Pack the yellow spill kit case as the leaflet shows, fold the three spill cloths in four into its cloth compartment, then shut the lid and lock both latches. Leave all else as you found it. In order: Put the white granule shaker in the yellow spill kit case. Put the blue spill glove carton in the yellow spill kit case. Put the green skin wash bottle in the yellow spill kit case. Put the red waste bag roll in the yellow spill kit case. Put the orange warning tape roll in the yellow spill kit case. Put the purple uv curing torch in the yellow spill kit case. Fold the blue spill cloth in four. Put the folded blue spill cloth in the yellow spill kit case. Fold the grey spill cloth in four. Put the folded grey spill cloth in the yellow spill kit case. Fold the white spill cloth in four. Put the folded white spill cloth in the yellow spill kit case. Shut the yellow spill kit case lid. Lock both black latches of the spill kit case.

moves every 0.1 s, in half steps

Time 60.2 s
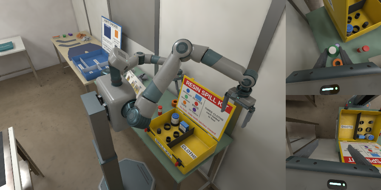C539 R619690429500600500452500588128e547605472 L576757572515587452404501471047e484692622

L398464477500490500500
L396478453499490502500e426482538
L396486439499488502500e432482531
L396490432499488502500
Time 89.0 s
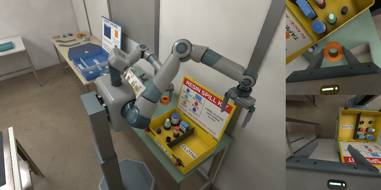C539 R619690429500600500452500588128e547606472 L538762549501600501401501483074e491673618

L453502378e570506446
L458502377e575508437
L458502377e577510429
L458500377e577512425
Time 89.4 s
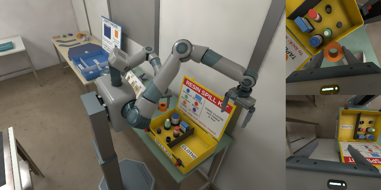C539 R619690429500600500452500588128e547606472 L532763529500600501401501483074e504674607

L458502377e577514417
L459504380e576518408
L462518390e569528410
L468538404e559542421
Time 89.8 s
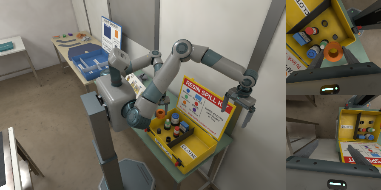C539 R619690428500600500452500588128e547606472 L526765510500600501401501484074e517676592

Re508502501 L475564432e540558440
L485580459e524564462
L492588480
L496586494
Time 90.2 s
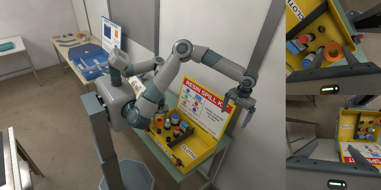C539 R619690428500600500452500588128e547606472 L523778503500600501401500483074e523686583

L496576499
L496568501
L496550499
L497534501
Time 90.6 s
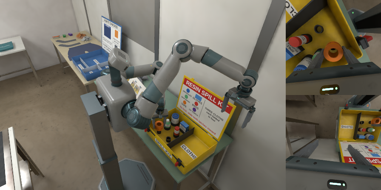C539 R619690429500600500452500588128e547606472 L523789502500600501401500484074e522695582

hold
L497506501
hold
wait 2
L498500499
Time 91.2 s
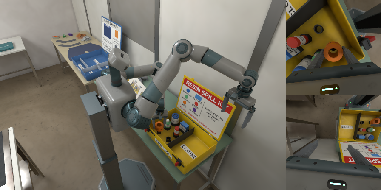C539 R619690428500600500452500588128e547606472 L523790503500600501401500484074e522697582

L498504499
L498510499
L498516499
L498520499
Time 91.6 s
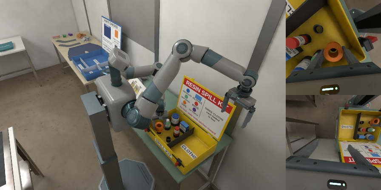C539 R619690428500600500452500588128e547606472 L523792502500600501401500484074e522699582

L498522499
L498524499
L498524499
L498526499
